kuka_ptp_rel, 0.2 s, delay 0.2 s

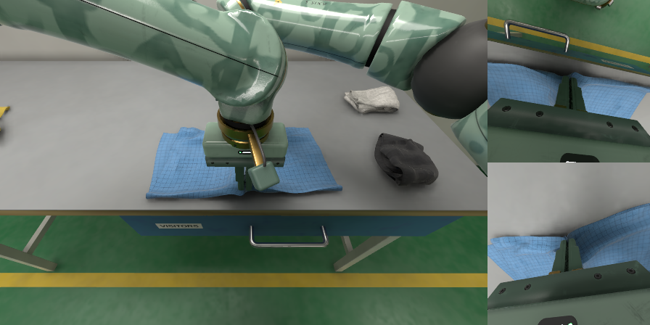R joints 123 3 -96 62 -111 110 21, 634 2 185, -5 2 -100, 3 -100 -2, 3. L joints 144 10 -111 108 139 -81 110, 469 -2 186, 0 0 -100, 1 100 0, 2. Torso joints 99. Base. Head 0 50. Camera 267 0 485, 64 0 -77, 0 -100 0

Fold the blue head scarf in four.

R: PTP_REL {A1 1.97, A2 0.08, A3 0.30, A4 -0.06, A5 0.12, A6 1.00, A7 0.64}
R: GRIP(0.0)
L: PTP_REL {A1 2.20, A2 0.71, A3 1.06, A4 -0.09, A5 1.96, A6 -1.68, A7 -0.32}
L: GRIP(0.0)
